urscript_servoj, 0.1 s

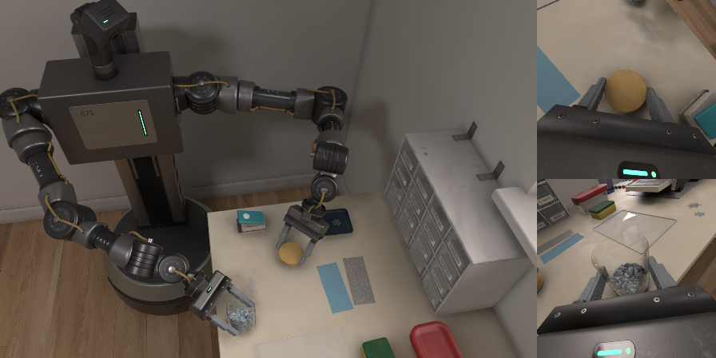R joints 70 -18 -73 46 -18 -19 -115, 688 293 30, 57 73 -38, 79 -62 0, 70. L joints 66 80 -60 103 -60 14 -113, 520 452 25, 43 -48 -76, -74 -67 0, 68. Torso joints 601. Camera 1135 279 1084, -64 11 -76, 16 99 1
servoj([1.2181, -0.3069, -1.2761, 0.8076, -0.3140, -0.3308, -2.0138]) # right
rq_move(94) # right
servoj([1.1456, 1.3920, -1.0502, 1.7891, -1.0422, 0.2484, -1.9653]) # left
rq_move(97) # left
set_torso([0.601])

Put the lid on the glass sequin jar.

servoj([1.2175, -0.3042, -1.2760, 0.8140, -0.3129, -0.3336, -2.0134]) # right
rq_move(117) # right
servoj([1.1765, 1.3832, -1.0338, 1.7908, -1.0833, 0.2517, -1.9493]) # left
rq_move(119) # left
